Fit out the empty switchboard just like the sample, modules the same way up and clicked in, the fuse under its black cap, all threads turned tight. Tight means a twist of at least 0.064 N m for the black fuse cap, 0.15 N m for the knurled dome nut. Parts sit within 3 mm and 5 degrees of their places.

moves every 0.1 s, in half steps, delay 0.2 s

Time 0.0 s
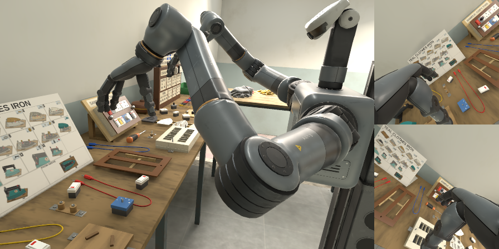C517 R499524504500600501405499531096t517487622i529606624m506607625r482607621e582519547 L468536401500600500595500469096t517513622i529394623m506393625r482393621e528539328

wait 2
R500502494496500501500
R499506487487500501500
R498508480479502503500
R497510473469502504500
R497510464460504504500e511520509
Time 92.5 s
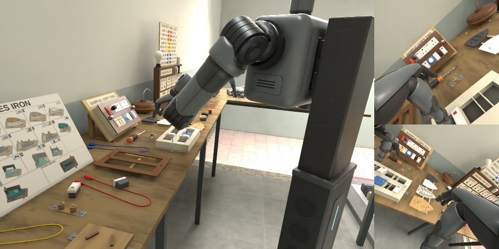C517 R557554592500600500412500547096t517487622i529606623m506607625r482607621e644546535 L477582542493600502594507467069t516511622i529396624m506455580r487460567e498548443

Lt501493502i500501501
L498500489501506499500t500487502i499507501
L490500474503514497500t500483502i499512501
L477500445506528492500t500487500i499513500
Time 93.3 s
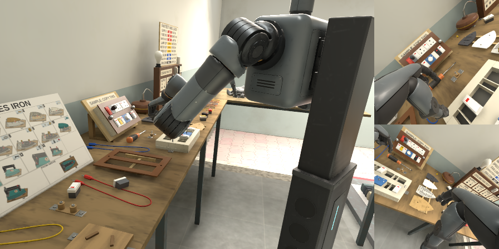C517 R558554592500600500412500547096t517487622i529606623m506607625r482607621e644546535 L472582529501600508583503444043t517494624i527412625m506456575r487460567e494549425

L461498384505562479500t500500499i500503500m500501500r500500501
L462498385502560479500t500497500i500504500m500500499r500500499e476412394
L464496387499558479500t500503500i500499500m500500501r500500501e486426423
L467498384499558479500t500502500e489434447
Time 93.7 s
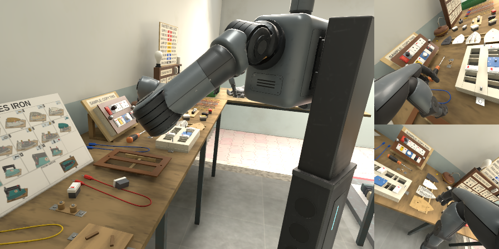C517 R557554592500600500412500547096t517487622i529606623m506607625r482607621e644546535 L464582503519598507549497413038t517490624i527415625m506456575r487460567e486536392

L468498383497560479500e490446468
L470496381494562479500e489464488
L473494379491562478500
L475498379490562480500
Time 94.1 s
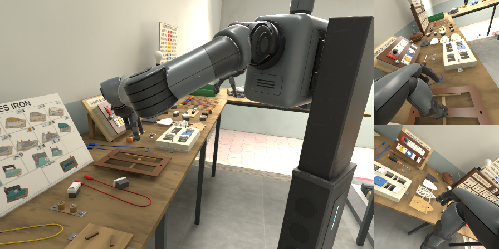C517 R557554592500600500412500547096t517487622i529606623m506607625r482607621e644546535 L457582476533594493505491401041t517493624i527414625m506456575r487460567e484521379

L477504377487562482500
L483520390486554485500
L488536413489542488500e488498519
L493548442490528493500
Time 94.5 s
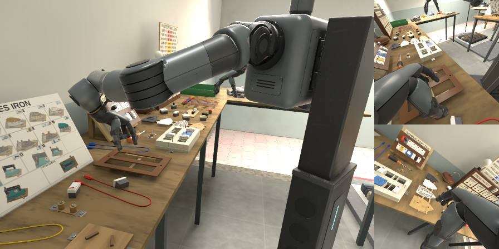C517 R557554592500600500412500547096t517487622i529606623m506607625r482607621e644546535 L452582449536588470460486410041t517493624i527414625m506456575r487460567e481517380

L496552472494514497500
L499544490
L500530497497502500500
L501516499
